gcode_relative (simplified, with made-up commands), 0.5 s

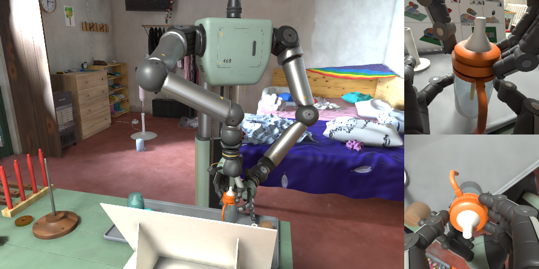R 411 -138 115, 0 0 -100, -92 -39 0, 53, tips 0 -41 145, 23 19 146, 0 30 146, -23 23 147. L 412 -126 66, 61 -77 -18, -78 -62 0, 51, tips 0 38 145, 23 -82 144, 0 -30 146, -23 -88 141. Base. Camera 1285 -505 645, -91 27 -31, 28 96 1

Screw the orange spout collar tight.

T1 G91 G1 X-1.1 Y4.0 Z-1.5 A-0.1 B-0.3 C-57.8 S37.8
T2 G91 G1 X0.0 Y0.0 Z0.0 A0.0 B0.0 C0.0 S36.1
